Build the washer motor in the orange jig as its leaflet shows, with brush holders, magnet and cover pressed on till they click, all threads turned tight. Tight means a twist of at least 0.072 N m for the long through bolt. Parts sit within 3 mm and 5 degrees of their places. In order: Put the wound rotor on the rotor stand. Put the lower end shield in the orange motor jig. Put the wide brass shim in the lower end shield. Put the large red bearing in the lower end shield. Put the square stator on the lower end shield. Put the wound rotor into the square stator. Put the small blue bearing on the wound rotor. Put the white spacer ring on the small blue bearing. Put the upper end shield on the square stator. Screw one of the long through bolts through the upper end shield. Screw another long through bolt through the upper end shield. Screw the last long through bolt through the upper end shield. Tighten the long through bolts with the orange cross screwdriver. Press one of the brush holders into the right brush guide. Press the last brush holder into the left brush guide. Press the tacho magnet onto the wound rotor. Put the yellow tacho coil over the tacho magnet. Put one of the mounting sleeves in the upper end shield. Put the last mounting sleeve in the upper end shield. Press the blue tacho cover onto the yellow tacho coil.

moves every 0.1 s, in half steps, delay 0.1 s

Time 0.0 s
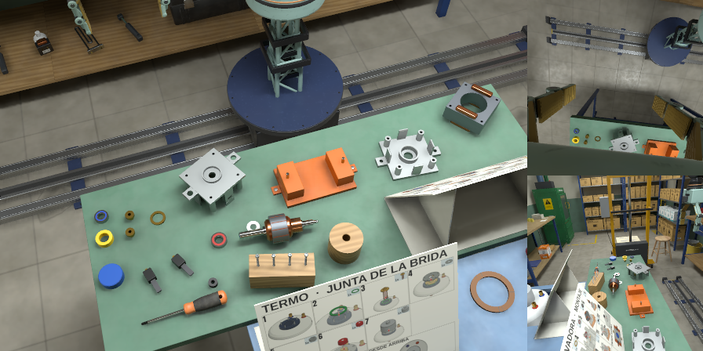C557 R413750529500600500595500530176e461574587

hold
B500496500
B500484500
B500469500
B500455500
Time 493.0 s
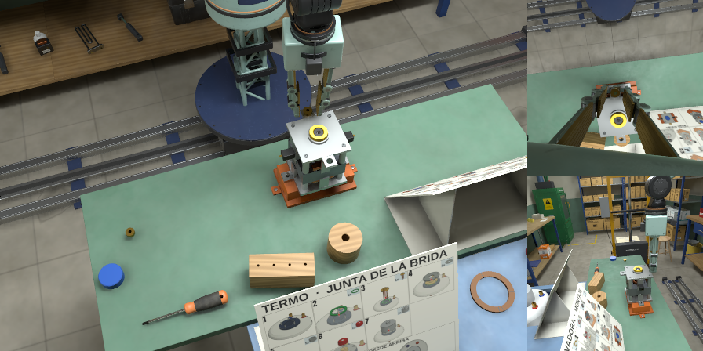C557 R525765472500600500600500505041e509587542

R479444491
R459458481
R440478469
R418506458
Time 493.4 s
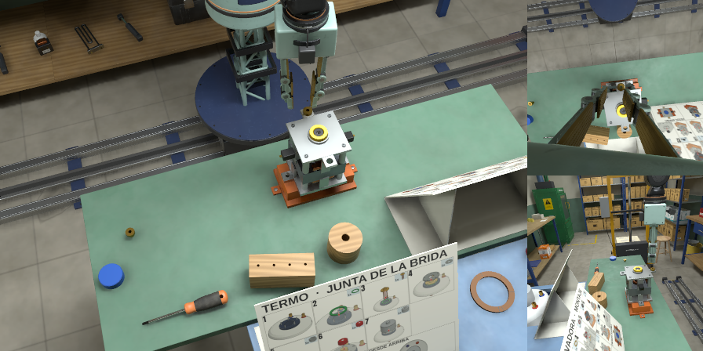C557 R520755470500600499600500505041e505582547

R408524455
R406538453
R406544453
R406548453
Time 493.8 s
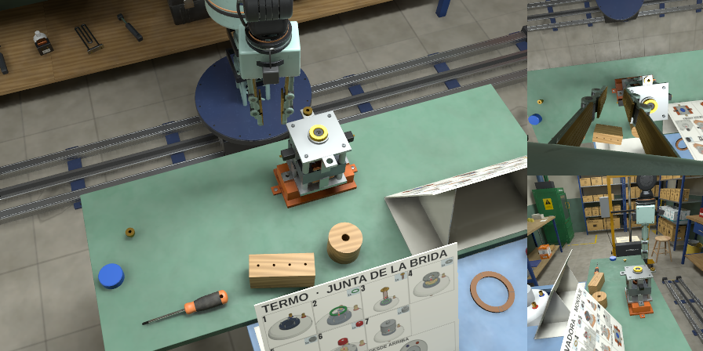C557 R501760460501600501600499505041e495587540

R406550455
R408548455
R406548455
R406548453
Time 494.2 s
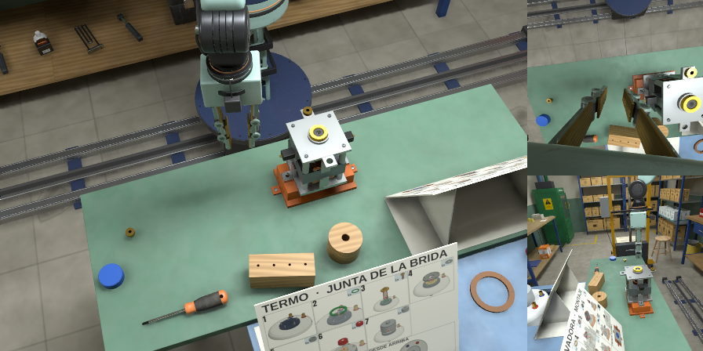C557 R480771449501600501600499505041e481598527

R408548453
R408548455
R406548455
R406548455
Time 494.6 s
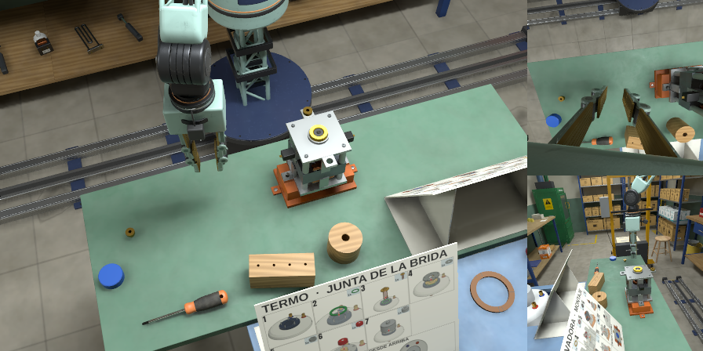C557 R464779441501600502600499505041e472606520

R408548453
R406548453
R406548453
R408548453
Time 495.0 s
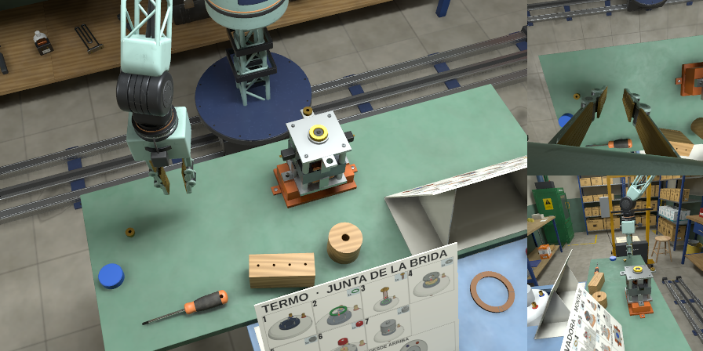C557 R445789431501600502600499505041e460618512

R408548453
R410548457
R416544458
R429538464
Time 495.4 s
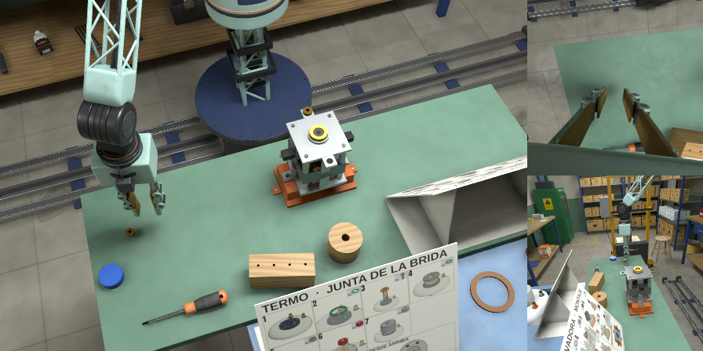C557 R426798422501600502600499505041e449632506

R444530471
R459522481
R474514487
R489506491
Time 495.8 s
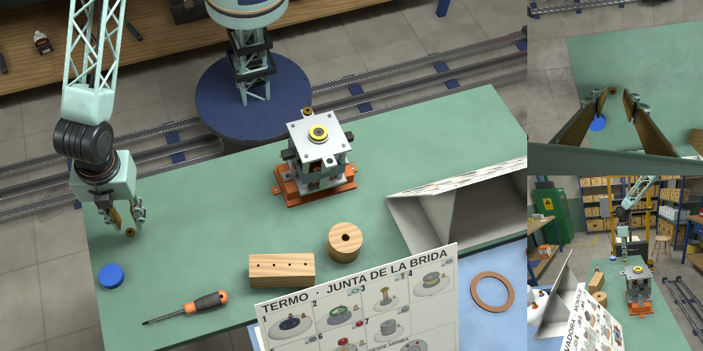C557 R415804417501600501600499505041e441643502

R498500496
hold
hold
R500510500
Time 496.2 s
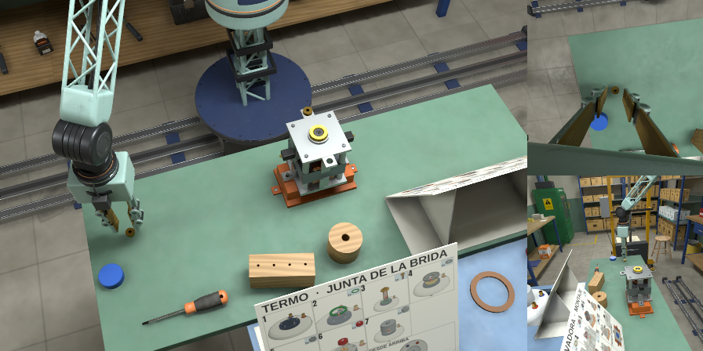C557 R414804416500600500600500505041e441643502

R500522498
R502536498
R502538498
R502532500
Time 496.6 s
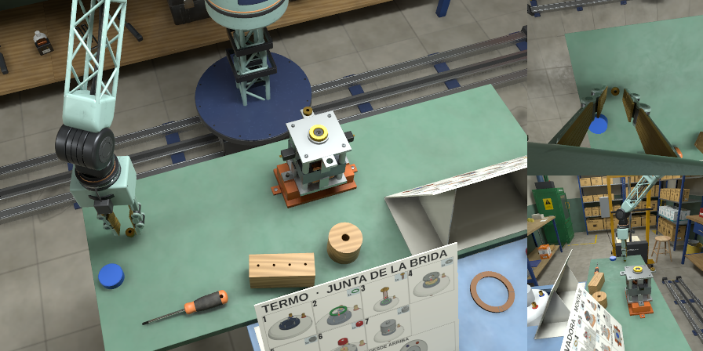C557 R415809416500600500600500505041e441646501

R500520500
hold
hold
hold
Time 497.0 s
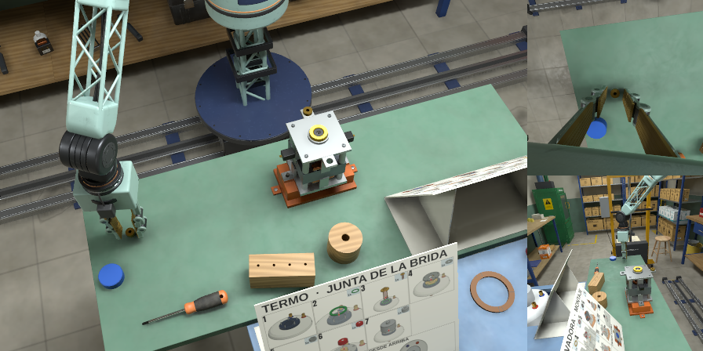C557 R415813416500600500600500505041e440649500

R500500500500500500476
R500502500
hold
hold
hold
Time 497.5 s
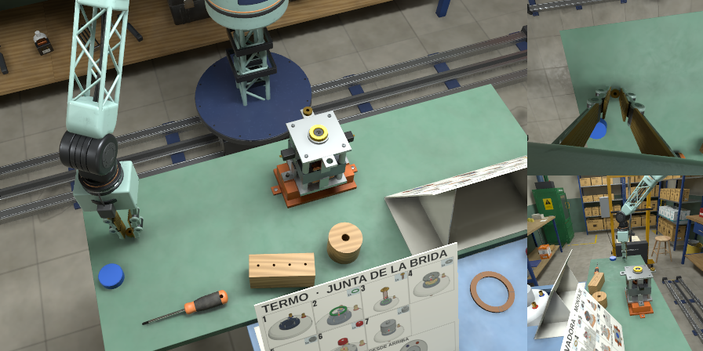C557 R415813416500600500600500505022e440649500

hold
R500496500
R500482500
R504464501
R521442504
R541428505
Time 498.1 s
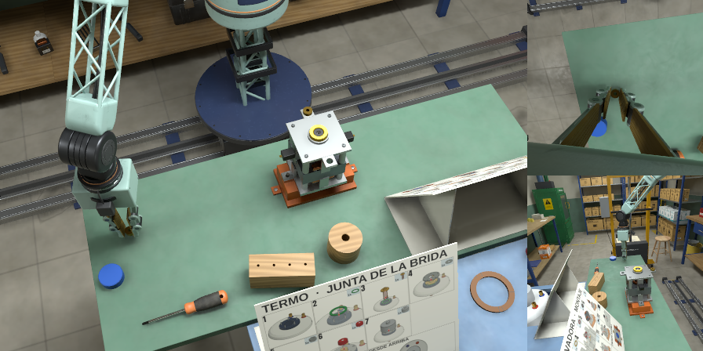C557 R415810416500600500600500505022e441646501

R566424510
R584430514
R597440516
R603448518
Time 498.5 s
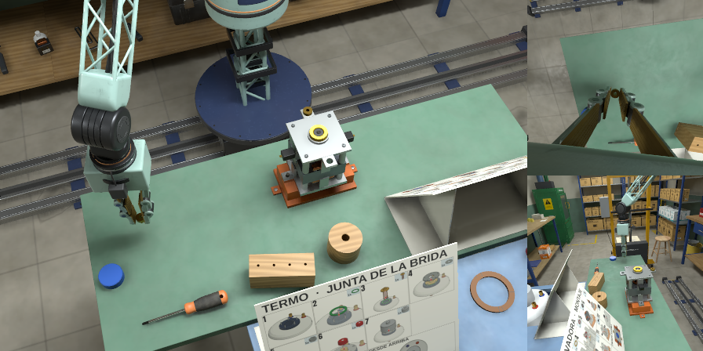C557 R427795418499600499600501505022e449633505

R605454517
R605454517
R605454515
R607456517
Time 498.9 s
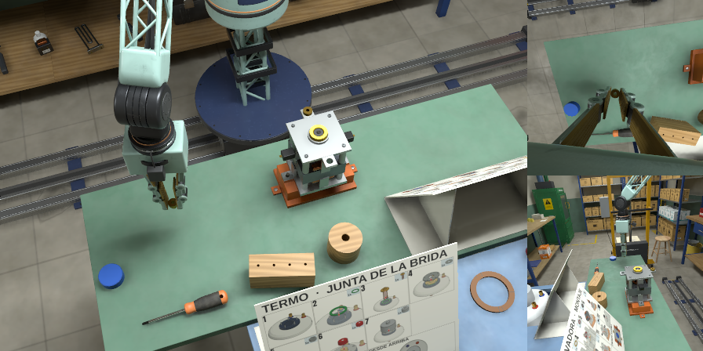C557 R448785422499600499600501505022e463621510

R607456517
R605456517
R605454517502500498500
R607456517
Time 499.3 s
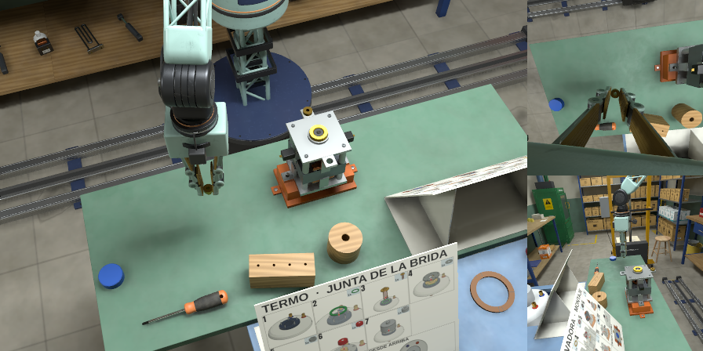C557 R469776426499600499600501505022e476613514

R607456517
R607456515
R607456517
R607456517
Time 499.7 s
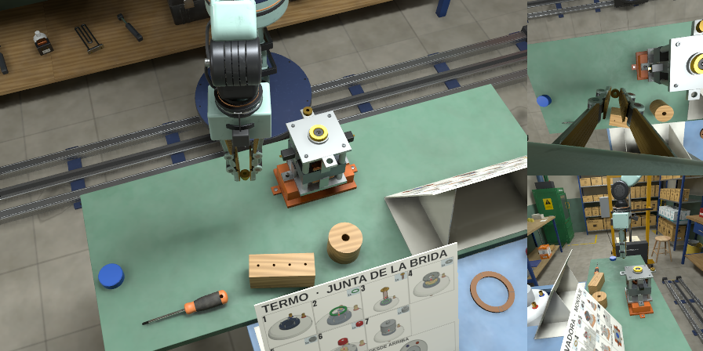C557 R491767429499600499600501504022e489605520

R605456517
R605458517
R607462515
R605466515
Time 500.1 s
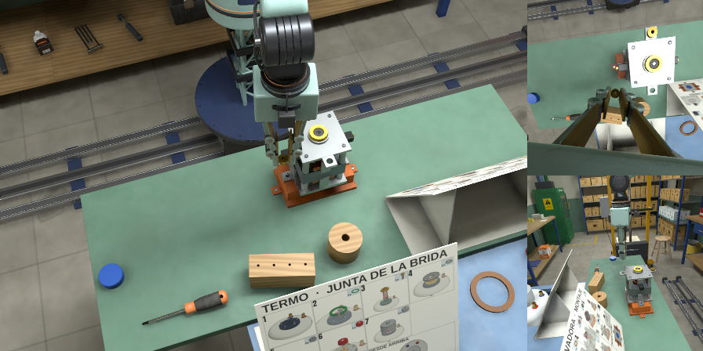C557 R513758433499600499600501504022e501600526

R594484515
R578502513
R554524510
R531538504
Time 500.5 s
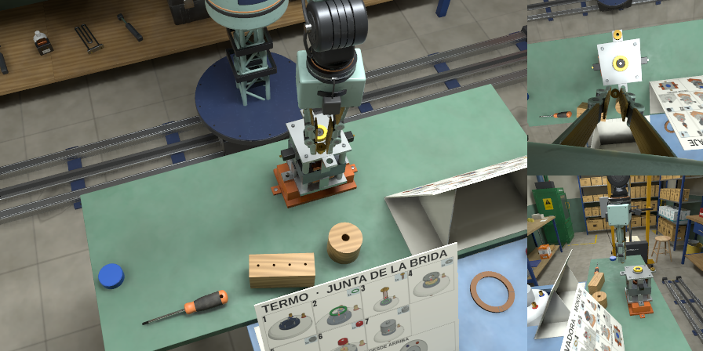C557 R532753436498600500600502504022e511599529

R514540502
R504530500
R498514500
R498504500
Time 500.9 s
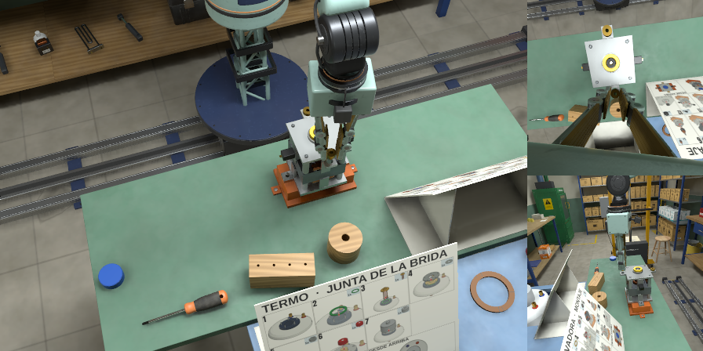C557 R537761437499600500600501505022e514602526

hold
hold
R500502500
R500504500
